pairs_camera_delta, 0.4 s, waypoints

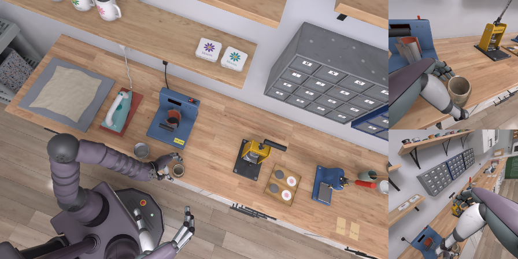R -86 222 601, -5 -59 81, 100 2 7, 114, tips 15 -24 137, 21 109 141, 4 109 141, -13 110 136, -28 111 118. L -98 222 1222, 48 52 71, -41 85 -33, 93, tips 15 12 140, 21 -96 140, 4 -96 140, -13 -97 136, -27 -100 121. Camera 1302, 9 -33 -94

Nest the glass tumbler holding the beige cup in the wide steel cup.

R: position x=+0 y=+0 z=+0 | L: position x=+7 y=+3 z=+1 rotation rx=+2.3 ry=-8.3 rz=-23.4 grip=+1 thumb thumb_x=+0 thumb_y=+0 thumb_z=+0 index index_x=+1 index_y=-1 index_z=+0 middle middle_x=+0 middle_y=-1 middle_z=+0 ring ring_x=+0 ring_y=+0 ring_z=+0 little little_x=+0 little_y=+1 little_z=+0
